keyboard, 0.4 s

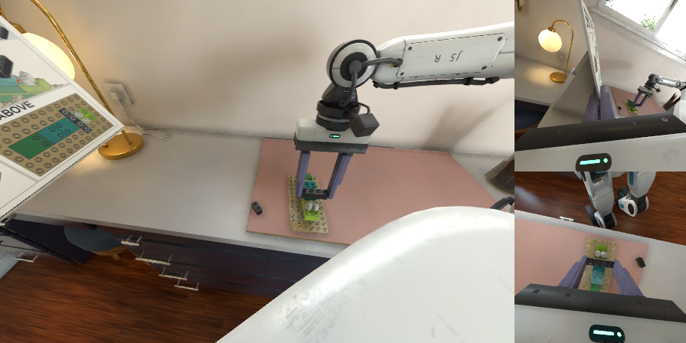R 138 330 261, -1 99 -17, -100 0 9, 62. L -408 54 -34, 29 22 93, 85 -50 -15, 3. Base. Camera 439, 0 71 70, 100 0 0

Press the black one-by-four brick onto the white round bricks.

R> f18 x10 L> x3
